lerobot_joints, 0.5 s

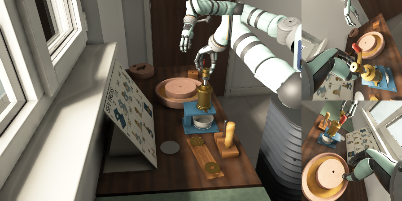R joints 83 84 -55 93 138 -79 -5, 553 -291 251, 0 0 -100, 57 82 0, 35, tips 13 16 105, 17 63 106, 3 63 105. L joints 96 46 -53 99 109 -89 46, 527 1 267, 0 1 -100, -59 81 1, 31, tips 12 -18 104, 18 -61 105, 4 -61 106. Torso joints 182. Base. Camera 745 856 661, 0 -86 -52, -100 3 -5
{"right_j1.pos": 83.2, "right_j2.pos": 84.3, "right_j3.pos": -54.9, "right_j4.pos": 92.6, "right_j5.pos": 138.0, "right_j6.pos": -79.4, "right_j7.pos": -4.8, "right_grip.pos": 43, "right_thumb_x.pos": 12.7, "right_thumb_y.pos": 15.7, "right_thumb_z.pos": 104.6, "right_index_x.pos": 17.5, "right_index_y.pos": 63.1, "right_index_z.pos": 105.8, "right_middle_x.pos": 3.5, "right_middle_y.pos": 62.5, "right_middle_z.pos": 105.4, "left_j1.pos": 96.4, "left_j2.pos": 45.9, "left_j3.pos": -53.1, "left_j4.pos": 98.6, "left_j5.pos": 109.3, "left_j6.pos": -88.7, "left_j7.pos": 46.2, "left_grip.pos": 38, "left_thumb_x.pos": 12.4, "left_thumb_y.pos": -17.7, "left_thumb_z.pos": 104.5, "left_index_x.pos": 17.8, "left_index_y.pos": -61.0, "left_index_z.pos": 105.4, "left_middle_x.pos": 3.6, "left_middle_y.pos": -61.1, "left_middle_z.pos": 105.7, "t1.pos": 182.0, "forward.pos": 0.0, "left.pos": 0.0, "turn_left.pos": 0.0}

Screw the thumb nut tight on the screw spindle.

{"right_j1.pos": 83.2, "right_j2.pos": 84.3, "right_j3.pos": -54.9, "right_j4.pos": 92.6, "right_j5.pos": 138.0, "right_j6.pos": -79.4, "right_j7.pos": -4.8, "right_grip.pos": 43, "right_thumb_x.pos": 12.9, "right_thumb_y.pos": 15.3, "right_thumb_z.pos": 104.2, "right_index_x.pos": 17.5, "right_index_y.pos": 63.9, "right_index_z.pos": 105.4, "right_middle_x.pos": 3.5, "right_middle_y.pos": 62.9, "right_middle_z.pos": 105.1, "left_j1.pos": 118.6, "left_j2.pos": 41.2, "left_j3.pos": -78.2, "left_j4.pos": 100.4, "left_j5.pos": 109.9, "left_j6.pos": -109.6, "left_j7.pos": 128.2, "left_grip.pos": 38, "left_thumb_x.pos": 12.2, "left_thumb_y.pos": -17.8, "left_thumb_z.pos": 104.5, "left_index_x.pos": 17.8, "left_index_y.pos": -60.9, "left_index_z.pos": 105.5, "left_middle_x.pos": 3.6, "left_middle_y.pos": -61.0, "left_middle_z.pos": 105.6, "t1.pos": 181.8, "forward.pos": 0.0, "left.pos": 0.0, "turn_left.pos": 0.0}
